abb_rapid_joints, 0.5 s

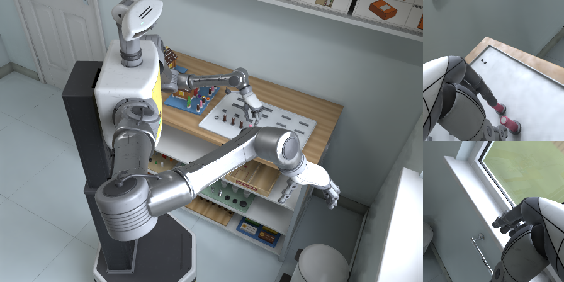R joints 78 108 -66 128 86 -61 46, 543 -444 495, 0 0 -100, 100 0 0, 104, tips 9 -10 133, 25 112 135, 7 113 135, -11 113 131. L joints 3 37 -4 109 59 -71 -31, 537 356 69, 3 -4 -100, -69 72 -5, 19, tips 15 -26 134, 17 -75 135, 7 -47 80, -11 -44 71. Torso joints 842. Base. Camera 251 -1039 1265, 5 72 -69, 100 -3 4
T_ROB_R: MoveAbsJ [78.2,107.7,-65.8,127.6,85.8,-61.1,45.7], vmax, fine, tool0;
T_ROB_R: g_MoveTo 103.7;
T_ROB_R: Set_thumb [8.8,-9.9,133.1];
T_ROB_R: Set_index [24.9,112.3,134.9];
T_ROB_R: Set_middle [6.5,112.7,135.3];
T_ROB_R: Set_ring [-11.4,113.1,131.3];
T_ROB_L: MoveAbsJ [3.4,37.2,-4.4,108.7,59.1,-70.6,-31.1], vmax, fine, tool0;
T_ROB_L: g_MoveTo 18.5;
T_ROB_L: Set_thumb [14.6,-26.4,133.7];
T_ROB_L: Set_index [16.7,-75.2,135.4];
T_ROB_L: Set_middle [6.9,-47.0,79.8];
T_ROB_L: Set_ring [-10.7,-43.6,70.9];
Set_torso [841.9];
Set_base [0.0,0.0,0.0];

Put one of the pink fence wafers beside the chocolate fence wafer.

T_ROB_L: MoveAbsJ [2.7,36.0,-5.2,105.8,58.6,-67.8,-33.6], vmax, fine, tool0;
T_ROB_L: g_MoveTo 18.2;
T_ROB_L: Set_thumb [14.8,-25.7,133.8];
T_ROB_L: Set_index [16.3,-75.3,135.3];
T_ROB_L: Set_middle [6.7,-46.3,79.3];
T_ROB_L: Set_ring [-10.7,-43.6,71.0];
